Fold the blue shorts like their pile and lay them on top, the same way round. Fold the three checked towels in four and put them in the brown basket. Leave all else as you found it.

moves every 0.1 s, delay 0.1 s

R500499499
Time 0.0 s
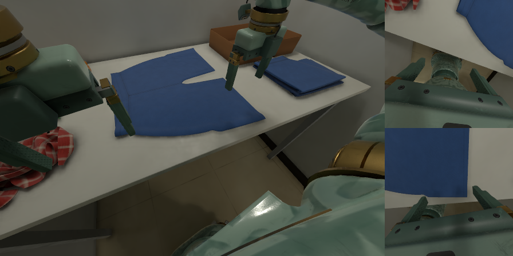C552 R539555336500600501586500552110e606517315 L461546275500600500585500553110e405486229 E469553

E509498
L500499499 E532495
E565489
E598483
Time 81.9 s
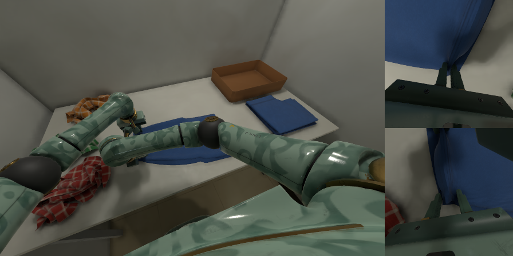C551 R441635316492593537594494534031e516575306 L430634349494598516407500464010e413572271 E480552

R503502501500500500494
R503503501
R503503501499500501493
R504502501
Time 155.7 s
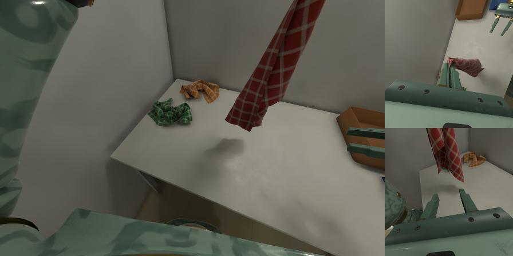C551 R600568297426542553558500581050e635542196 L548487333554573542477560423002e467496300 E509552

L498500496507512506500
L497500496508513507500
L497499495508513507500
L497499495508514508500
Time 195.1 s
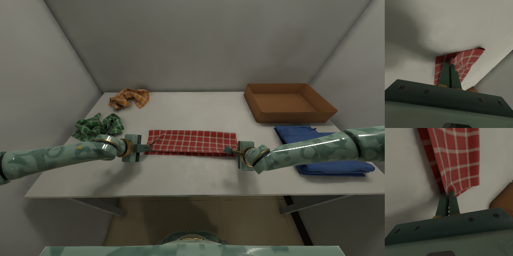C548 R553634331498581559503441581019e614551288 L446635334533580551503445584016e376562266 E500549

R500499500
R500499499 L500499499
R503497492 L497498493500501500500e496502492
R505496484499501500500 L494496486500502501500e492502485
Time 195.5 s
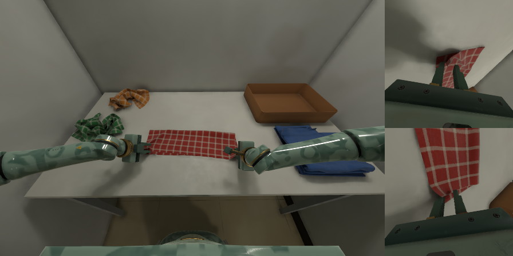C548 R553634331498581559503441581022e614551288 L446634334533580551504445584022e376562265 E500549

R506495482 L492495482501502502500
R506494485499502501500e510505487 L492494484501502502500
R505494491497504502500e510504488 L492494486500504503500
R504494497496507504500 L492493488500506504500
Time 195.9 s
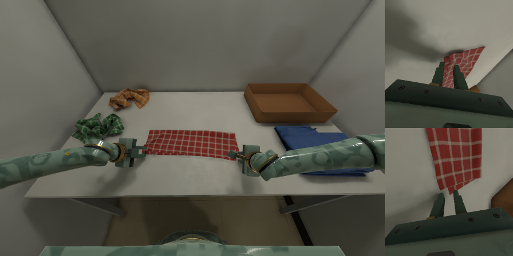C548 R556632324499582557506443582022e618551284 L443632327533580550508445583022e373561259 E500549

R504492501496510505500 L490490490500507505500
R504490502496511506500 L490488490500508506500
R504488503495512506500 L489486490499509507500
R503488504495513507500 L489484490499510507500
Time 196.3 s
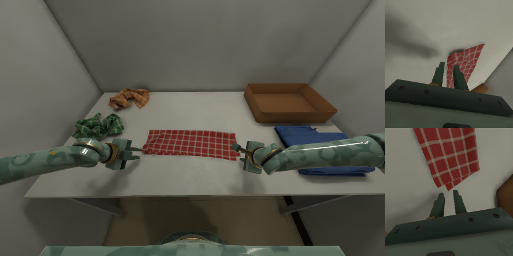C548 R558628324500585552522449583022e621550281 L439628323531583547521446581022e370557256 E500549

R503487505494514507500 L489481490499510507500
R503488506494515507500 L489480491499510507500
R503488507494515508500 L490480492499511508500
R502491507494515508500 L491480493499511508500
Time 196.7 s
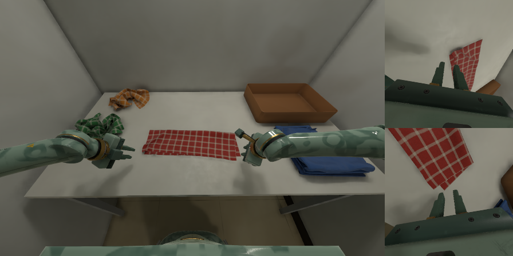C548 R559623327501590545545460580022e621547281 L434620319529587541539451578022e367550251 E500549

R501493508494516508500 L494481493500512509500
R499497507494517507500 L495483494500513509500
R499499507495517506500 L497484495500515509500
R499500508495517505500e491495510 L498485495500517508500
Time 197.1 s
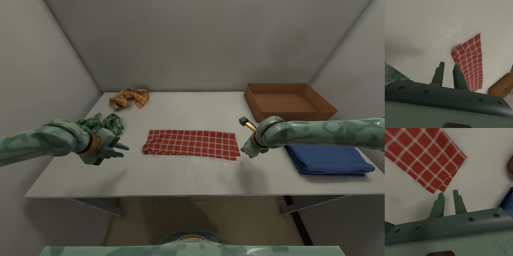C548 R559621330500593536567473569022e621544282 L432612316524590535558457569022e366547249 E500549

R499500508495518505500 L498486494500517508500
R499500508496518504500 L498486495500517509500
R498501508496517504500 L498487496500517509500
R498502509496516504500 L499488496500516508500
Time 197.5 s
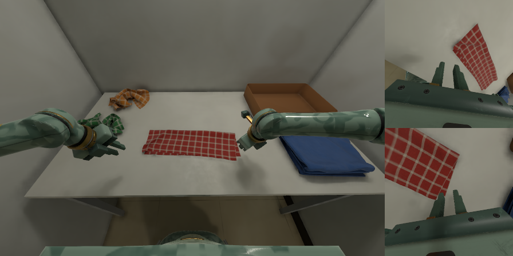C548 R558621334502596530584482551022e617543286 L431606314521593530579466551022e366545250 E500549

R498502508496515504500 L499489496500515507500
R498502508496514504500 L498489496499514507500
R497502508496514504500 L498490497500513507500
R498503508497514503500 L499491498500513507500
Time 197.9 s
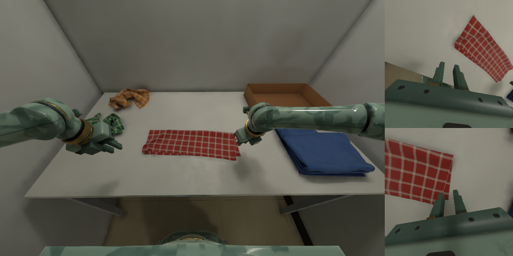C548 R557622337502597523594490531022e614543289 L430601313517595525591476532022e366543252 E500549

R498503508497512503500 L499492498500512506500
R498503508497511503500 L499493498500511506500
R497504507497511503500 L499494498500511506500
R497504507498511503500 L499494499500511505500
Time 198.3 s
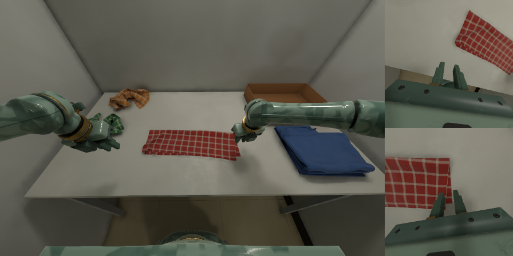C548 R556624341502598518599496514022e611544292 L430598312512597522598485515022e367542254 E500549

R497504507498510502500 L499495500500510505500
R497504506498509502500 L500495499500509505500
R498503503498506502500 L500496499500505503500
L500498499500502501500
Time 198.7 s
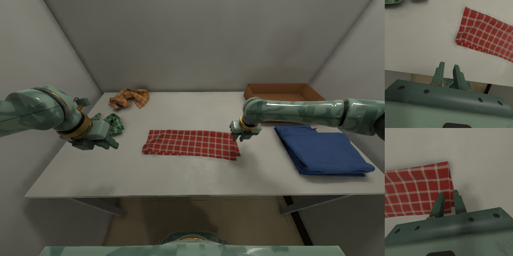C548 R555626344500599514600500500022e608545294 L430596312508597521600492501022e368542256 E500549

R500499500
hold
R499499499
R495501489498500499500
R490503478496500499500
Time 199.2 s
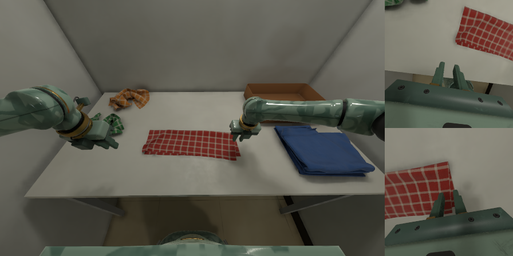C548 R555626344500599514600500499022e607546294 L430596312508598521600492501022e368542256 E500549

R487505473494500500500
R487507473494500500500
R489510476494500500500
R490512478494500500500
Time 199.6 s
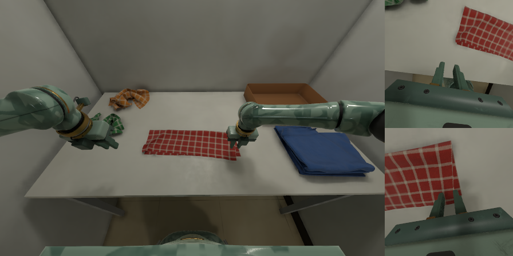C548 R550628334501600507600499499022e606546295 L430596312508598521600492501022e368542256 E500549

R490515481496500501500
R491518484
R495513490499500500500
hold
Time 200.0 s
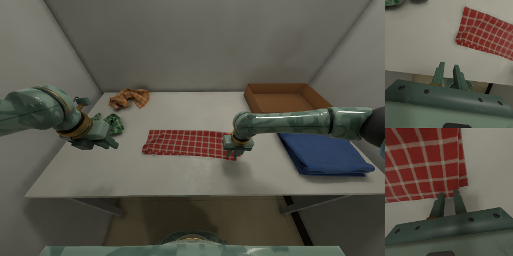C548 R546635326500600501600500499022e604550295 L430596312508598521600492501022e368542256 E500549

hold
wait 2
R500500500
R500501500
hold
